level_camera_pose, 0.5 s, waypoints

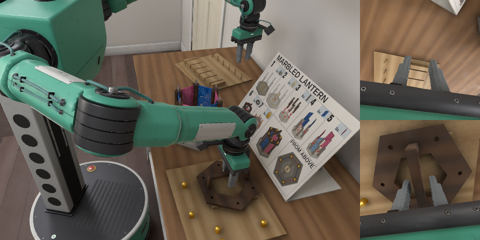R 150 688 587, -1 100 -1, -28 0 96, 33. L 252 546 1071, -1 100 1, -86 -1 -51, 33. Base. Camera 740, 1 63 78, 100 -1 0
R537672397499600499472500596033 L563637518499600501414499449033 B500500500

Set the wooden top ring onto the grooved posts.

R538670397499600499473500596000
